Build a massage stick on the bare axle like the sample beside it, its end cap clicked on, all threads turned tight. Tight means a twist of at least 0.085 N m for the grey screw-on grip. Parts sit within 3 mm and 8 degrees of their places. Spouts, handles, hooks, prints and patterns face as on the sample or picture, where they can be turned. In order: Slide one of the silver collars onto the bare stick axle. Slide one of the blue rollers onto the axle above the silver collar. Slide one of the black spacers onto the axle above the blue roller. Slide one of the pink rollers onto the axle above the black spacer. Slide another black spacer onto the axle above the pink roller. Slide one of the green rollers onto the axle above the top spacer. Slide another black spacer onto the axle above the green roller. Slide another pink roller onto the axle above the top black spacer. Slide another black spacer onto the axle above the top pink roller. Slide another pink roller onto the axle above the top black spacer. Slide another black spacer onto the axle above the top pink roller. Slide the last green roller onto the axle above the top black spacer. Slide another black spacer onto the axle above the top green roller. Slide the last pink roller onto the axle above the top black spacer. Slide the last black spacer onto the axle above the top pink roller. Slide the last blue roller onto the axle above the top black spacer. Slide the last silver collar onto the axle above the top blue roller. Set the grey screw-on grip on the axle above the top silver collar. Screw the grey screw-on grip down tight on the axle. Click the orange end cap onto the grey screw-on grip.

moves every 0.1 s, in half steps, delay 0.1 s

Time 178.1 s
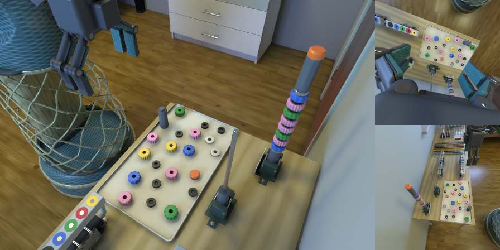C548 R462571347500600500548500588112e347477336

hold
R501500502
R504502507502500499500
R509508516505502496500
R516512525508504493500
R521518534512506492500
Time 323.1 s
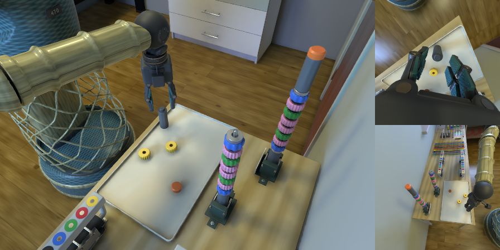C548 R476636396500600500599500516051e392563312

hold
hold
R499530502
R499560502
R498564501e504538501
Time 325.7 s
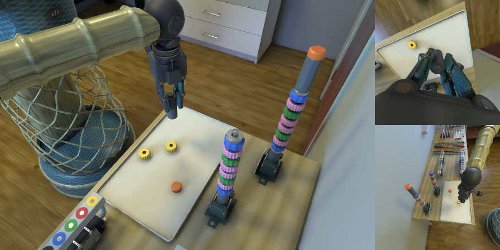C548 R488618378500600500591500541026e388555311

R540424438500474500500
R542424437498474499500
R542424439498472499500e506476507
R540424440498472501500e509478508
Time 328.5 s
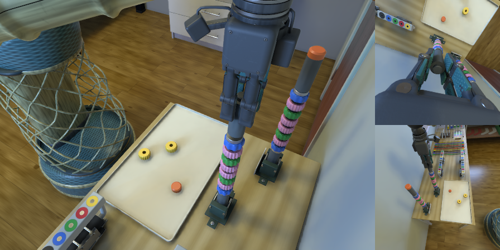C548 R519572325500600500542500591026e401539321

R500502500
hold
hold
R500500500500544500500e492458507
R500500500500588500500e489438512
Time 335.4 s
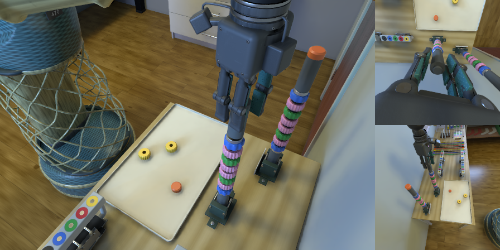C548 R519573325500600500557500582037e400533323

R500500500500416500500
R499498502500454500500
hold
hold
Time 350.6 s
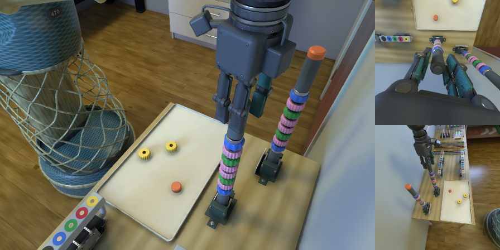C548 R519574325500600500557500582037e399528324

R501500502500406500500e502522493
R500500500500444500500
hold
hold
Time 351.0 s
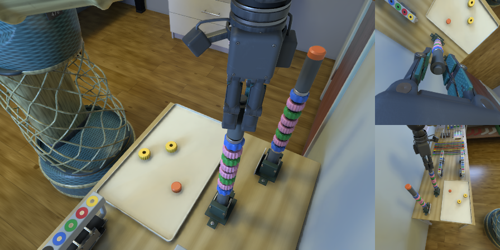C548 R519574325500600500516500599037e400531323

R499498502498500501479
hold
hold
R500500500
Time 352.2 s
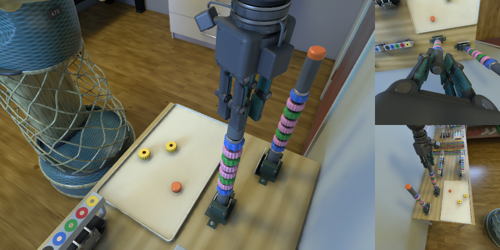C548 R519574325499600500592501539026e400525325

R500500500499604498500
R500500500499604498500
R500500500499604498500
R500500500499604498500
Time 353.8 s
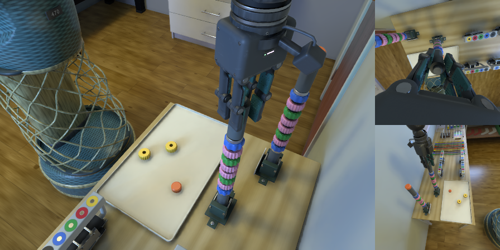C548 R519574325500600501407500464026e399509333

R500500500498604501500
R500500500498606501500
R500500500500606500500
R500500500500604500500e506468527
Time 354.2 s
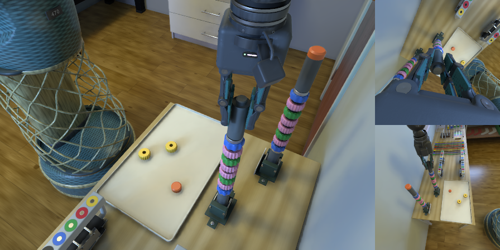C548 R519574325500600500409500541026e400504337

R500500500500608500500
R500500500500616500500
R502500501500604500500
R500500500500566500500
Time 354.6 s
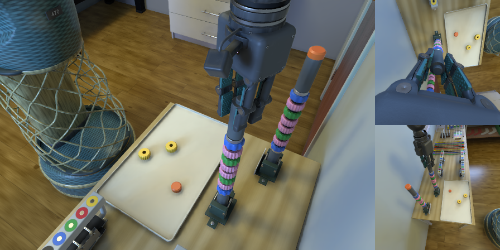C548 R519574325500600501463500593026e401498343

hold
hold
R500500500498510501515
hold
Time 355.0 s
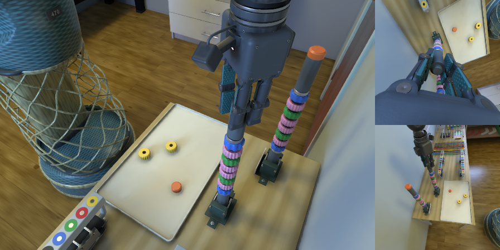C548 R519574325500600500470500595026e402497343

R500500500500508500500
R501498502
hold
hold
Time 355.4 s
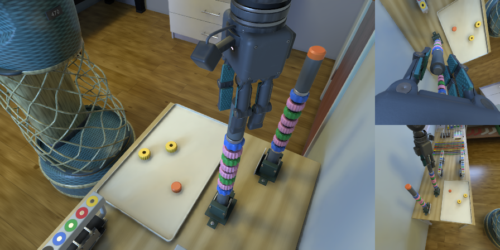C548 R519574325500600500473500596041e402497344

R500494500
R500472500500494500500
R499448502500488500505
R495438506500480500500
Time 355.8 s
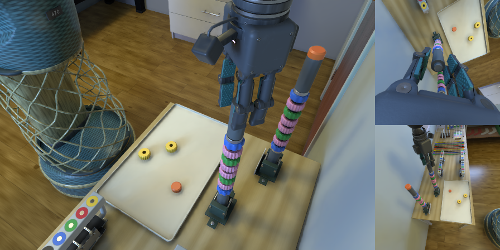C548 R519568325500600500469500595044e401496344

R486442510500470500500
R458462521500460500500
R431484533500450500500
R422514540500444500500
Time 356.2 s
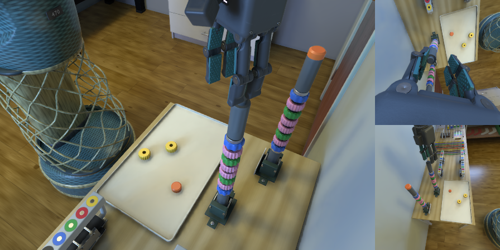C548 R511560329500600500443500582046e391491341

R429546536500442500500
R447580526501438502500
R463598517501434502500
R474606512501432502500
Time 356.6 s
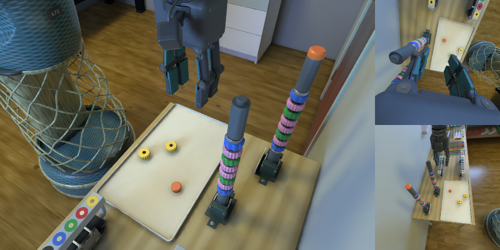C548 R498575335500600500411500547046e380494332

R482606510500432500500
R486606508500432500500
R487606506500432500500
R489606503500432500500
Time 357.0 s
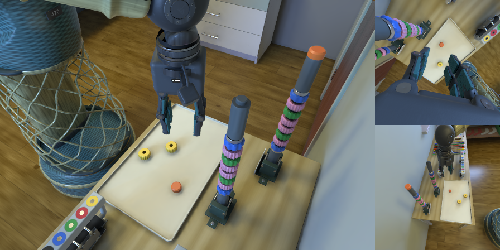C548 R495599337500600500400500496046e380506324

R489606503500432500500
R487606506500432500500
R487608506500434500500
R487610506500434500500
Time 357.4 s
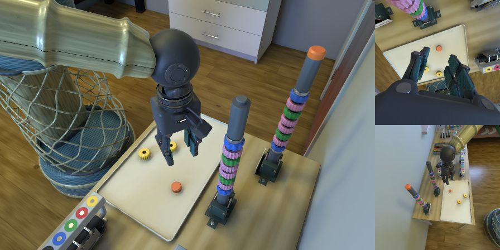C548 R492622338500600500415500447046e382519318

R487610504500436500500
R489606503500442500500
R489598503500446500500
R491576505499460498500
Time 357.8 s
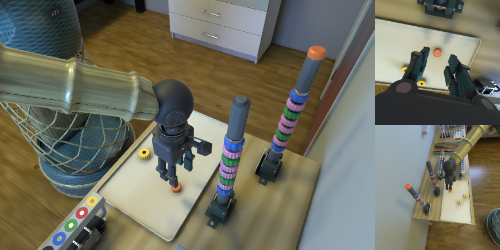C548 R489646338499600500447500415046e386532315

R495550504499476498500
R497522503500488500500
R499506502500496500500
hold
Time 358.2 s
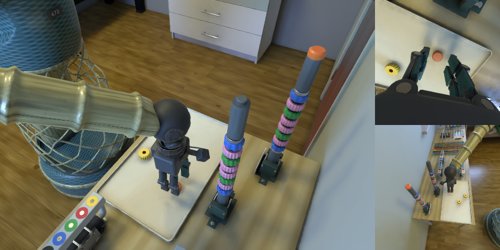C548 R489653339500600500458500409046e387536314

hold
hold
R500518500
R498536501
R498540501
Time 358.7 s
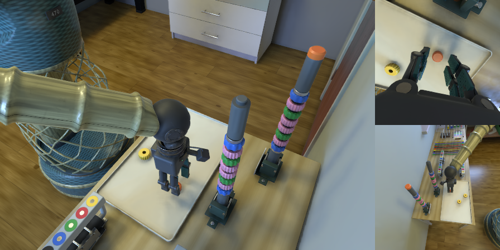C548 R488656339500600500458500409046e388538314

R500530500
R500514500
hold
hold
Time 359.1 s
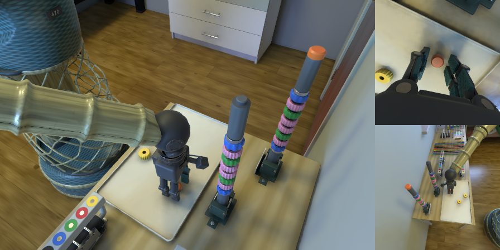C548 R488661339500600500458500409046e389540314

R501500502500500500471
hold
hold
R500498500
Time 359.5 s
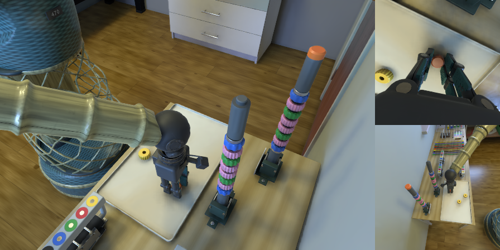C548 R488661339500600500458500409026e389540314

hold
hold
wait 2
R500472500
R500442500e480478496
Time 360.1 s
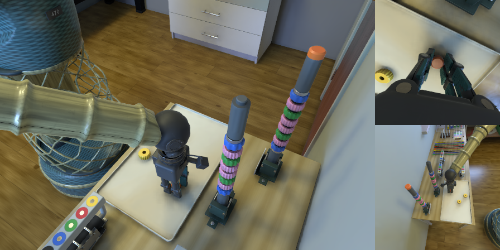C548 R488661339500600500458500409026e388539314

R502412501
R504396501
R510388497
R510388497
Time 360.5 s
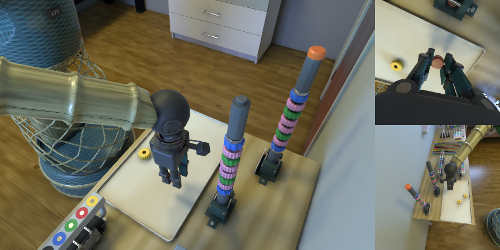C548 R489641338501600500458500409026e382530314

R510388497
R511388497
R511388497
R511390497
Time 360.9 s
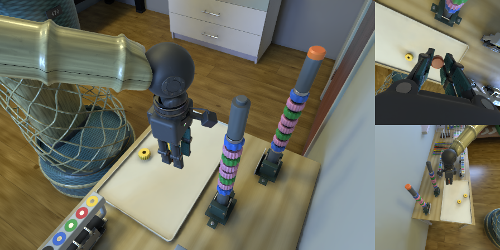C548 R491616337500600500458500409026e378520316

R513388496
R513390496
R513390496
R517390493
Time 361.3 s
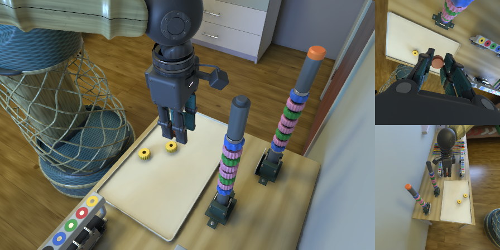C548 R494591336500600500458500409026e377511320

R528394489
R541402484
R558416476
R567434472
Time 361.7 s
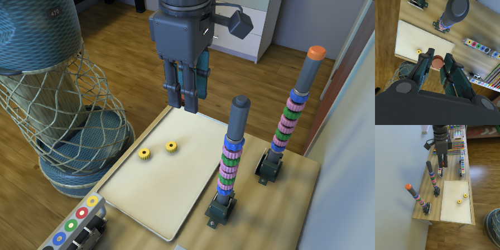C548 R501569333500600501458501409026e383505326

R560460476
R543482483
R522494491
hold
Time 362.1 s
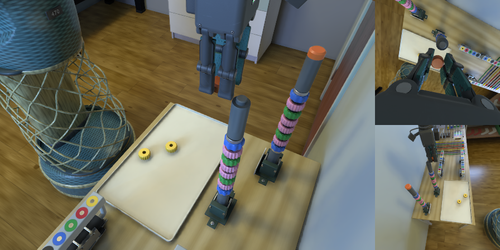C548 R512561328500600501458500409026e392505331

hold
hold
R519502492
R535502483
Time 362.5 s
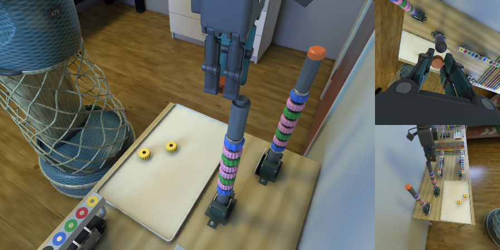C548 R513561328500600500458500409026e394505332

R533508486
R519512492
R505512496
R500514500
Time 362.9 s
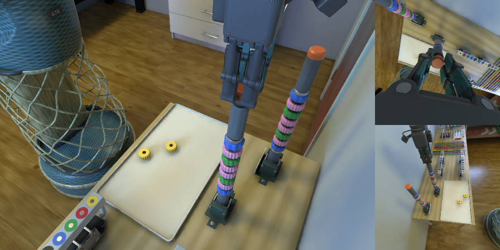C548 R519563325500600500458500409026e399508334

R501518502
R500522500
R500522500500502500500
R498526501
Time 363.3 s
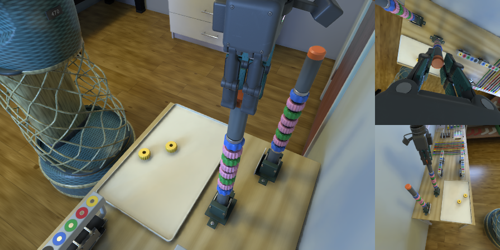C548 R519565325501600500458500409026e399509333

R499534502
R500542500
R500544500
hold
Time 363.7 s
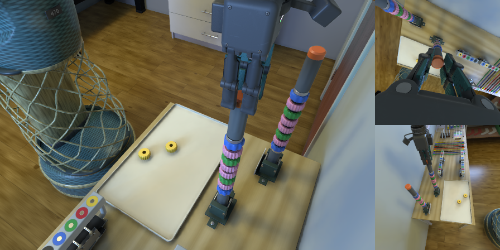C548 R519565325502600499457500410026e399509333

hold
R500532500
R500518500501502504500
R500508500
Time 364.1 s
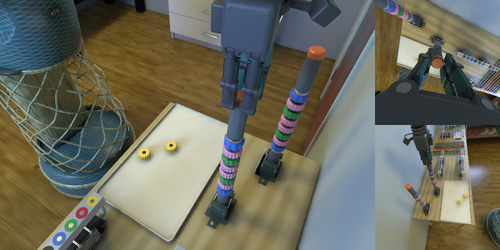C548 R519565325501600499457500410026e399509333

R500498500
R498496501
hold
hold
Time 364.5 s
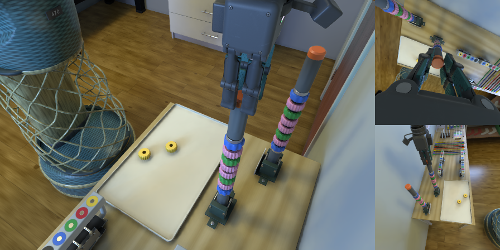C548 R519565325501600499456500410026e398509333

R499496502501500502521
hold
hold
hold
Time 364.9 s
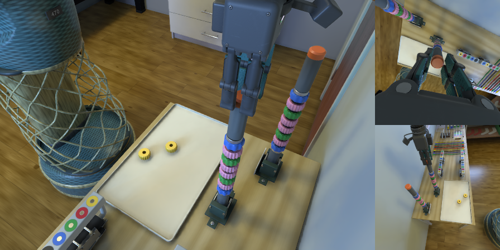C548 R519565325501600500456500410048e399508333

hold
hold
R500488500
R500470500
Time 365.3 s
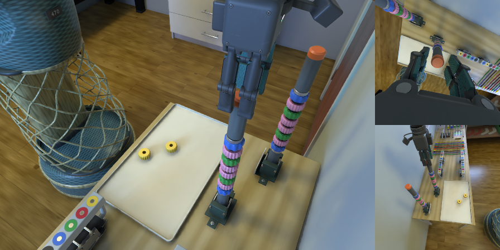C548 R519565325500600500456500410047e399508333

R486458510500500500523
R461456524
R439462535
R429472542
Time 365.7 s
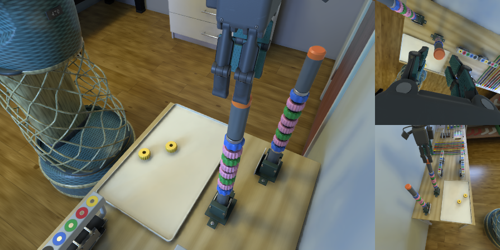C548 R514556328500600500456500410070e391502332

R436482538
R454488528
R474494518
R490498507
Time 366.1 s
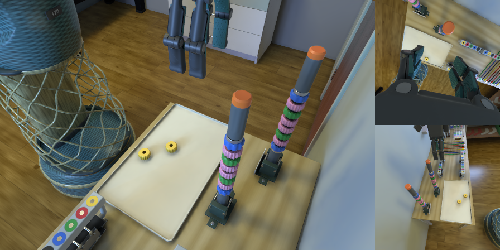C548 R502552335501600499456500410070e381498329

hold
hold
hold
hold
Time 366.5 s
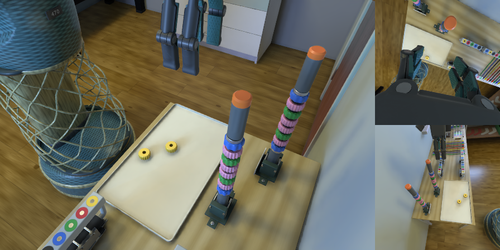C548 R501552336500600500456500410070e381499329

hold
hold
hold
hold
